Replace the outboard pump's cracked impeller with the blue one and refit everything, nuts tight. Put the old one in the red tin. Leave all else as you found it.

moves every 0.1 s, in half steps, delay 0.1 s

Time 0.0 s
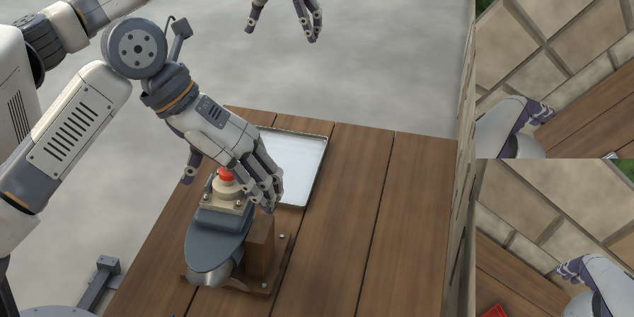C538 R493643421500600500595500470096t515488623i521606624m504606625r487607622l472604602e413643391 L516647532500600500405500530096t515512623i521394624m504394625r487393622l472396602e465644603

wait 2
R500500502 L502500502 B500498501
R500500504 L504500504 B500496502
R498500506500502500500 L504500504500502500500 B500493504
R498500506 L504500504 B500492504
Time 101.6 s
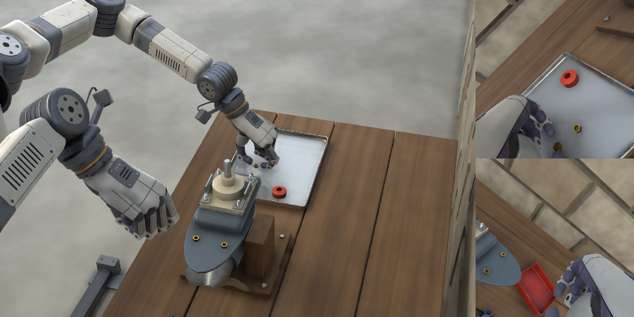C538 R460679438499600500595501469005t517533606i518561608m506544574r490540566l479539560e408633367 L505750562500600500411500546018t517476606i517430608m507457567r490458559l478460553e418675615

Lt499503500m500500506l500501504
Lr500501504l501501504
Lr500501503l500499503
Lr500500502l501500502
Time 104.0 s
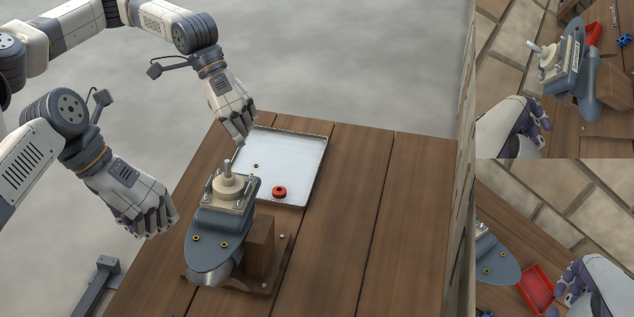C538 R460679438499600500595501469005t517533606i518561608m506544574r490540566l479539560e408633367 L493699521531595499475509596025t516481607i516425607m507456574r490460566l479461560e429668610

L479450437503532488500
L477460435503534488500
L477472431505534488500
L475484426505534488500
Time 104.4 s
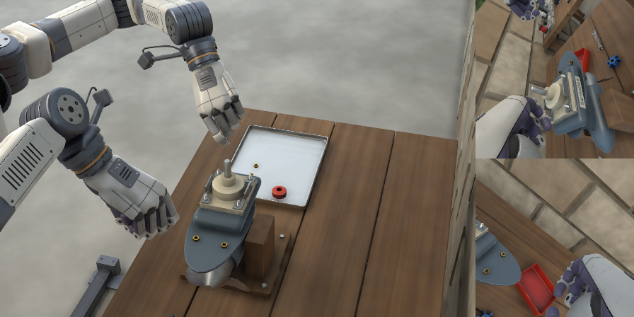C538 R460679438499600500595501469005t517533606i518561608m506544574r490540566l479539560e408633367 L489689507539592494501506600025t516481607i516425607m507456574r490460566l479461560e438666602

L474492422505532490500
L473500424503532490500
L477510437503526490500
L485524459502516494500
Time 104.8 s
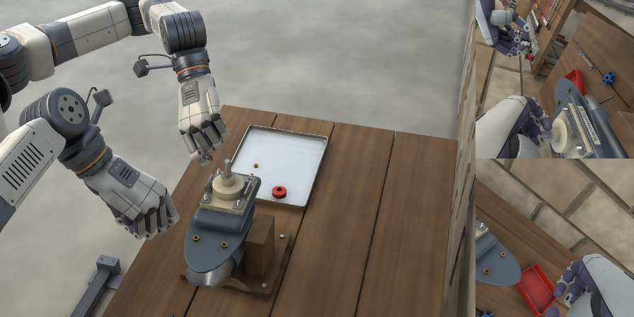C538 R460679438499600500595501469005t517533606i518561608m506544574r490540566l479539560e408633367 L484687490545589487525501597025t516481607i516425607m507456574r490460566l479461560e448667592

L492530478500508498500
L498528494
L500520500
hold
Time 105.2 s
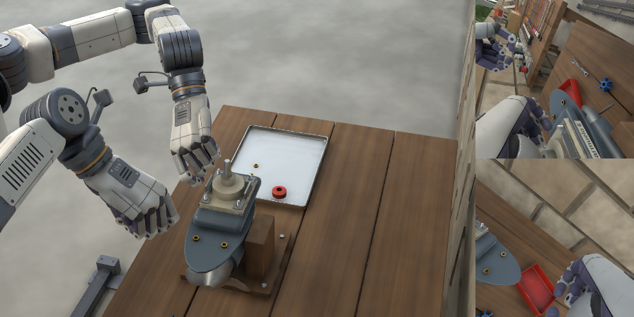C538 R460679438499600500595501469005t517533606i518561608m506544574r490540566l479539560e408633367 L482693486545588485530500595025t516481607i516425607m507456574r490460566l479461560e449669591

L500502500
hold
hold
L500510500
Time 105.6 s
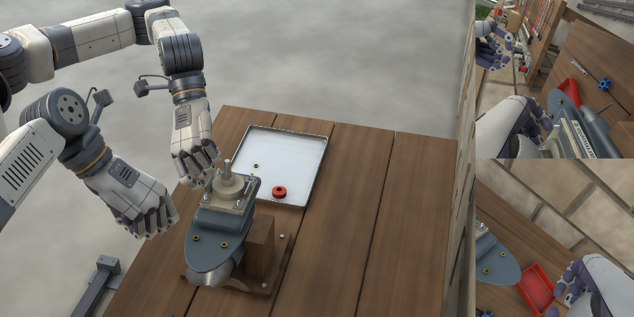C538 R460679438499600500595501469005t517533606i518561608m506544574r490540566l479539560e408633367 L482693486546588485530500595025t516481607i516425607m507456574r490460566l479461560e449669591

L500518500
L500518500
L500512500e498498502
L500506500
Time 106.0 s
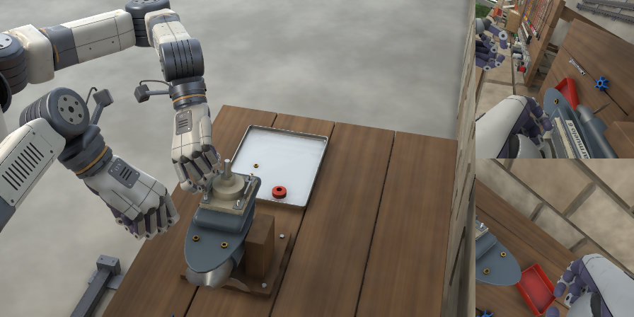C538 R460679438499600500595501469005t517533606i518561608m506544574r490540566l479539560e408633367 L482697486545588485530500595025t516481607i516425607m507456574r490460566l479461560e448670591

hold
hold
Lt501495500i501505500
hold
Lt500496500
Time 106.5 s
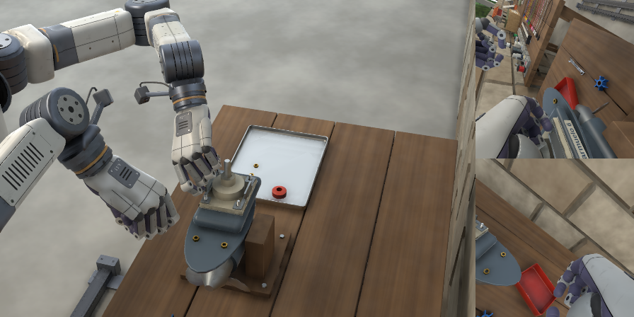C538 R460679438499600500595501469005t517533606i518561608m506544574r490540566l479539560e408633367 L482697486545588485530500595020t517478607i517429607m507456574r490460566l479461560e448670591

Li500505501
Lt499503500i500501500
Lt500500499i500504499l500500499
Lt500495498i501506497m500500497r500500497l500500497
Lt500493498i501508497l501500497
Lm500500497r500500497
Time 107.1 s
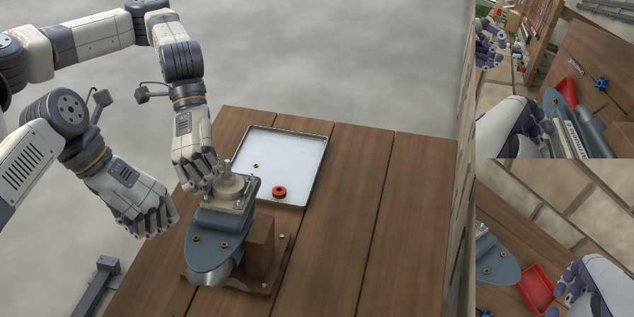C538 R460679438499600500595501469005t517533606i518561608m506544574r490540566l479539560e408633367 L482697486545588485530500595019t517478606i517431608m507456572r490460564l479461558e448670591

Lt501491497i502510496m500500497r500500497l501499497
Lm500500497
Lm500500497r500500497
Lm500500497r500499497l500500498
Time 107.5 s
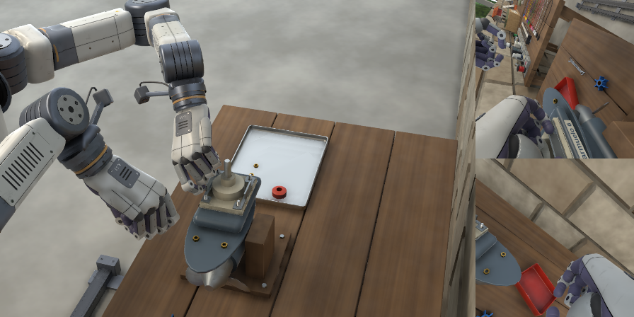C538 R460679438499600500595501469005t517533606i518561608m506544574r490540566l479539560e408633367 L482697486546588485530500595019t517477607i518431608m507456567r490460560l479460554e448670591

hold
Lm500500497r500499497l500500498
L500498500
L500494500
L500488500m500499498r500499499l500499499
L500480500
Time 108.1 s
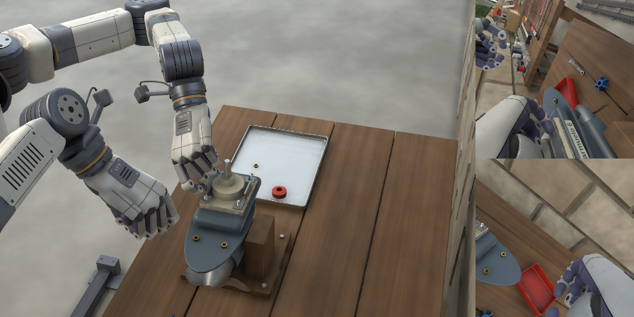C538 R460679438499600500595501469005t517533606i518561608m506544574r490540566l479539560e408633367 L482696486545588485530500595019t517477607i518431608m507456564r490459557l479460552e449670591

L500470500
L500460500r499499499l500499499
L505464514
L513480537
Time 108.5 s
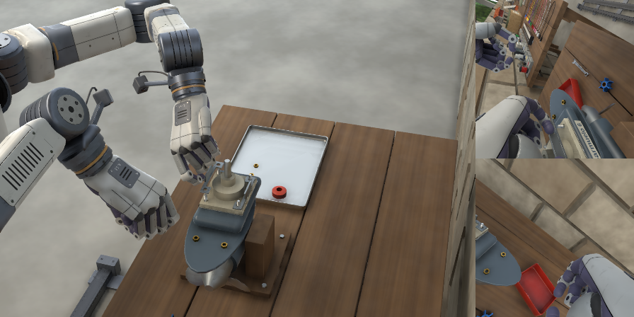C538 R460679438499600500595501469005t517533606i518561608m506544574r490540566l479539560e408633367 L482689486546588485530500595019t517477607i518431608m507455563r490458556l478459551e449667591

L521490565
L528492584
L535502592500496500500e451498550
L538520589502490500500e449500548
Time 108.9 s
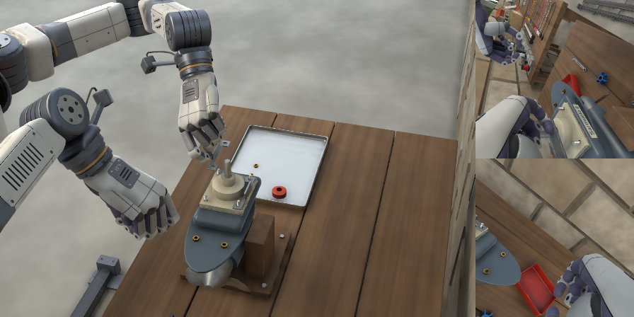C538 R460679438499600500595501469005t517533606i518561608m506544574r490540566l479539560e408633367 L487687501546588485530500595019t517477607i518431608m507455563r490457556l478458551e440667601

L540538581502482500500e451504544
L541554575500478500500
L543560571500474500500
L543564569500474500500
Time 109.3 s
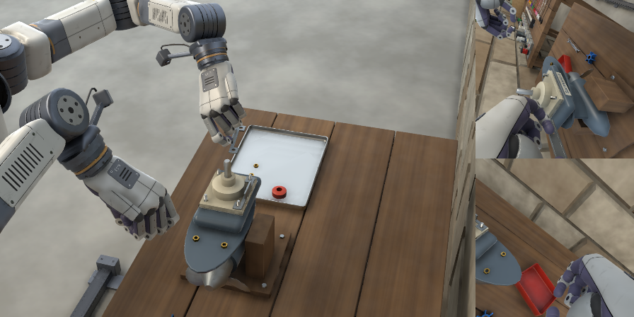C538 R460679438499600500595501469005t517533606i518561608m506544574r490540566l479539560e407634367 L496696519547588492517500599019t517477607i518431608m507455563r490457556l478458551e430669609

L541564567500474500500
L541564567500474500500
L541564567502474498500
L543564569502474498500
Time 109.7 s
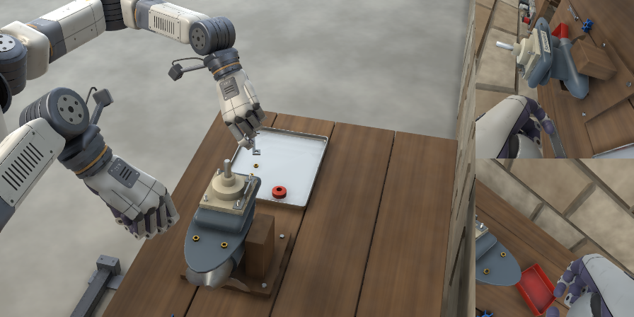C538 R460679438499600500595501469005t517533606i518561608m506544574r490540566l479539560e407634367 L505710534547588501497500600019t517477607i518431608m507455563r490457556l478458551e423671613

L541564567500474500500
L541564567500474500500
L543564569500474500500
L543564567500474500500
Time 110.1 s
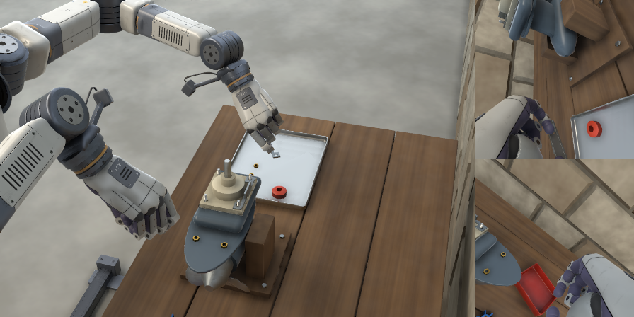C538 R460679438499600500595501469005t517533606i518561608m506544574r490540566l479539560e407634367 L514724550546588511477500597019t517477607i518431608m507455563r490457556l478458551e421673614

L541562565502476498500e506506496
L538560561502476498500
L534550554500480498500
L525540540500484500500
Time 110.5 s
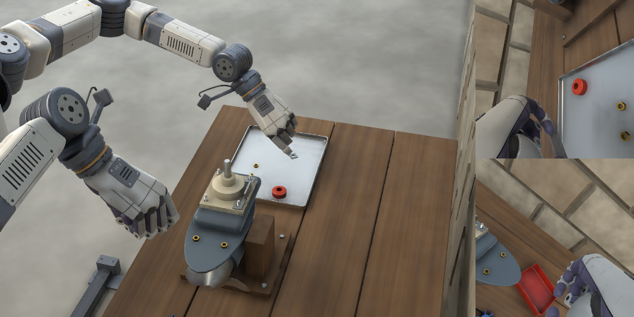C538 R460679438499600500595501469005t517533606i518561608m506544574r490540566l479539560e408633367 L523738564544588519460500592019t517477607i518431608m507455563r490457556l478458551e423676612

L516530525500490500500
L507528510
L500526502
L498520500
